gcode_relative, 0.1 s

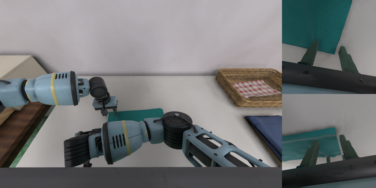R 351 168 34, 46 -6 -89, -5 99 -9, 48. L 480 175 27, -5 -5 -100, -9 99 -4, 48. Base. Head 0 50. Camera 192 0 544, 64 0 -77, 0 -100 0

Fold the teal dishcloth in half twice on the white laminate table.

T1 G91 G1 X-0.2 Y-0.3 Z-1.0
T2 G91 G1 X0.2 Y0.1 Z-0.8
